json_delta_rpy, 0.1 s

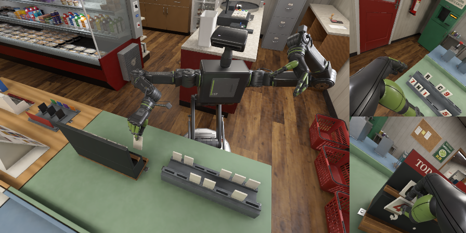R 479 -478 161, 44 -21 -88, 79 -37 48, 0, tips 15 38 124, 16 54 125, 7 45 63, -10 42 56, -22 42 51. L 375 144 399, 41 -73 -55, -83 -55 10, 96, tips 15 12 123, 21 -106 124, 4 -106 125, -13 -107 122, -28 -104 102. Base. Camera 959 -305 787, -70 0 -71, -1 100 0

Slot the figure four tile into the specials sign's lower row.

{"right": {"position": {"x": -5.6, "y": -17.2, "z": -7.1}, "rotation": {"roll": 1.4, "pitch": 3.5, "yaw": -0.2}}}
